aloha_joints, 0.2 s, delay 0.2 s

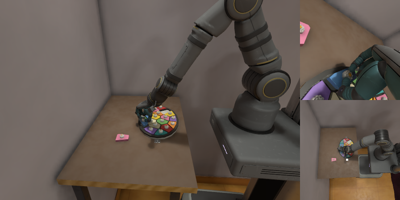R joints -3 23 -4 127 82 -18 -54, 473 -52 884, 0 0 -100, 84 -55 0, 6, tips 14 25 90, 15 51 92, 6 37 58. Torso joints 578. Base. Camera 383 513 1289, 9 -88 -47, -99 -10 -1
[-0.045, 0.410, -0.065, 2.216, 1.427, -0.306, -0.939, 0.07, 0.014, 0.025, 0.090, 0.015, 0.051, 0.092, 0.006, 0.037, 0.058, 0.578, 0.000, 0.000, 0.000]

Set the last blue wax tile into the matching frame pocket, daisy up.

[-0.045, 0.419, -0.062, 2.218, 1.396, -0.314, -0.902, 0.04, 0.014, 0.027, 0.089, 0.015, 0.048, 0.091, 0.005, 0.037, 0.058, 0.578, 0.000, 0.000, 0.000]
